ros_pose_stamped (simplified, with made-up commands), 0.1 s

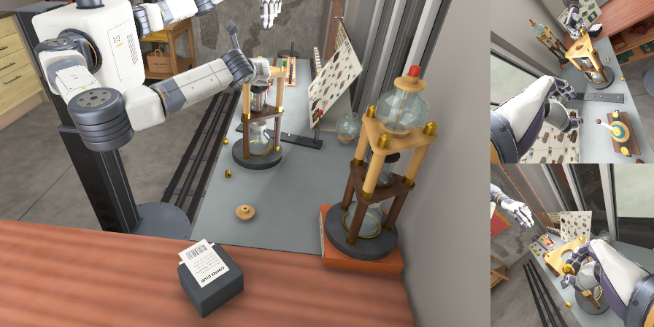R 530 -29 364, -43 75 -50, 87 50 0, 16, tips 15 31 124, 24 63 125, 6 61 125, -10 43 56, -22 42 51. L 550 350 423, 0 0 -100, -34 94 0, 45, tips 15 -16 125, 23 -77 125, 6 -77 125, -10 -40 66, -22 -39 60. Base. Camera 648 -932 710, -11 78 -61, 99 14 0
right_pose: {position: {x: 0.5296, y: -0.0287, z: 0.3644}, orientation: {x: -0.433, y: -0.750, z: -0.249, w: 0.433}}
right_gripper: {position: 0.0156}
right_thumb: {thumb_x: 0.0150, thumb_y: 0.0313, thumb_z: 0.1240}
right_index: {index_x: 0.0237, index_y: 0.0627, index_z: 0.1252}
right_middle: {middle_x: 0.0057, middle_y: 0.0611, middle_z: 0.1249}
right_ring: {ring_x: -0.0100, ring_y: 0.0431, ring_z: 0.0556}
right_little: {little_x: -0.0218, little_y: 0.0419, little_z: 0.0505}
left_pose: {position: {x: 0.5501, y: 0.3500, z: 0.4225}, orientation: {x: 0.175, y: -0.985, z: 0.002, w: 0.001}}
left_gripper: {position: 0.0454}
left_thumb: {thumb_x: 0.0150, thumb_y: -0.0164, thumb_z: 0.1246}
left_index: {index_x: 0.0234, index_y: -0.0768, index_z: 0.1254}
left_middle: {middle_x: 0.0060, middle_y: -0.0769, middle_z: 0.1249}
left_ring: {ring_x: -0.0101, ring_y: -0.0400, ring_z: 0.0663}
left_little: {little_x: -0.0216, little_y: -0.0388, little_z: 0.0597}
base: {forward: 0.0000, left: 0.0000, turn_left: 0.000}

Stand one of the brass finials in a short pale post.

right_pose: {position: {x: 0.5294, y: -0.0287, z: 0.3609}, orientation: {x: -0.436, y: -0.750, z: -0.244, w: 0.433}}
right_gripper: {position: 0.0012}
right_thumb: {thumb_x: 0.0181, thumb_y: 0.0520, thumb_z: 0.1170}
right_index: {index_x: 0.0219, index_y: 0.0508, index_z: 0.1212}
right_middle: {middle_x: 0.0052, middle_y: 0.0524, middle_z: 0.1208}
right_ring: {ring_x: -0.0102, ring_y: 0.0434, ring_z: 0.0555}
right_little: {little_x: -0.0211, little_y: 0.0410, little_z: 0.0512}
left_pose: {position: {x: 0.5501, y: 0.3502, z: 0.4225}, orientation: {x: 0.175, y: -0.985, z: 0.002, w: 0.001}}
left_gripper: {position: 0.0450}
left_thumb: {thumb_x: 0.0151, thumb_y: -0.0165, thumb_z: 0.1246}
left_index: {index_x: 0.0235, index_y: -0.0769, index_z: 0.1249}
left_middle: {middle_x: 0.0059, middle_y: -0.0769, middle_z: 0.1248}
left_ring: {ring_x: -0.0101, ring_y: -0.0401, ring_z: 0.0663}
left_little: {little_x: -0.0214, little_y: -0.0388, little_z: 0.0598}
base: {forward: 0.0000, left: -0.0002, turn_left: 0.000}
